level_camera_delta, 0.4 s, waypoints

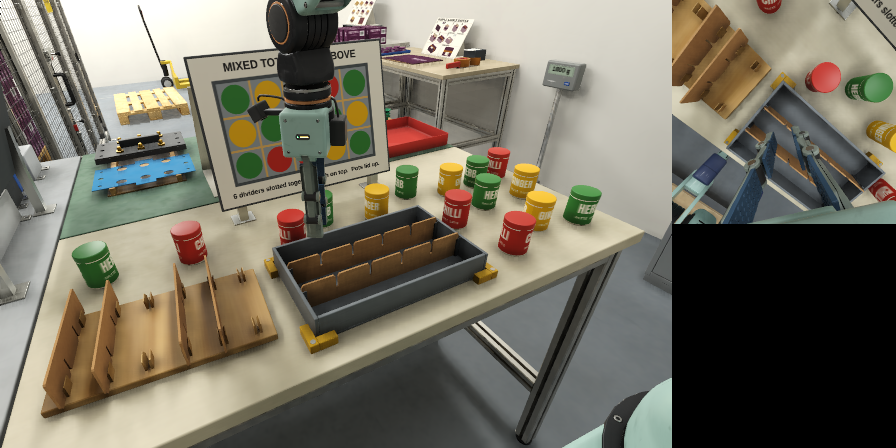R -42 309 511, 0 100 0, 13 0 99, 28. Base. Camera 436, -2 53 85, 100 4 0

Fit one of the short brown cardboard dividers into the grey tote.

R422505460500556500500
